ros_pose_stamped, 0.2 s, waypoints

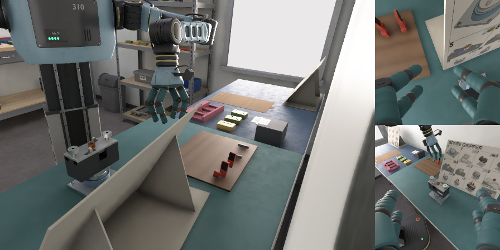R 325 -302 352, 30 83 -48, 93 -37 -6, 112, tips 19 -66 131, 19 66 131, -19 66 131, -19 -66 131. L 486 159 190, 23 -8 -97, 18 -97 13, 46, tips 19 31 131, 19 -31 131, -19 -31 131, -19 31 131. Base. Camera 1032 -160 460, -74 52 -42, 56 83 4
right_pose: {position: {x: 0.3251, y: -0.3018, z: 0.3516}, orientation: {x: -0.719, y: -0.470, z: -0.409, w: 0.308}}
right_gripper: {position: 0.1117}
right_thumb: {thumb_x: 0.0186, thumb_y: -0.0658, thumb_z: 0.1312}
right_index: {index_x: 0.0186, index_y: 0.0657, index_z: 0.1312}
right_middle: {middle_x: -0.0186, middle_y: 0.0657, middle_z: 0.1312}
right_ring: {ring_x: -0.0186, ring_y: -0.0657, ring_z: 0.1312}
left_pose: {position: {x: 0.4859, y: 0.1587, z: 0.1899}, orientation: {x: 0.987, y: 0.099, z: 0.111, w: 0.052}}
left_gripper: {position: 0.0460}
left_thumb: {thumb_x: 0.0185, thumb_y: 0.0313, thumb_z: 0.1309}
left_index: {index_x: 0.0186, index_y: -0.0309, index_z: 0.1306}
left_middle: {middle_x: -0.0186, middle_y: -0.0313, middle_z: 0.1307}
left_ring: {ring_x: -0.0186, ring_y: 0.0313, ring_z: 0.1309}
base: {forward: 0.0000, left: 0.0000, turn_left: 0.000}

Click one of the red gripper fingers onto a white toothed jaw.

right_pose: {position: {x: 0.3251, y: -0.3016, z: 0.3517}, orientation: {x: -0.720, y: -0.469, z: -0.408, w: 0.308}}
left_pose: {position: {x: 0.5052, y: 0.2045, z: 0.1817}, orientation: {x: 0.929, y: 0.351, z: 0.087, w: 0.083}}
left_gripper: {position: 0.0464}
left_thumb: {thumb_x: 0.0185, thumb_y: 0.0315, thumb_z: 0.1310}
left_index: {index_x: 0.0186, index_y: -0.0312, index_z: 0.1306}
left_middle: {middle_x: -0.0186, middle_y: -0.0313, middle_z: 0.1306}
left_ring: {ring_x: -0.0186, ring_y: 0.0314, ring_z: 0.1308}
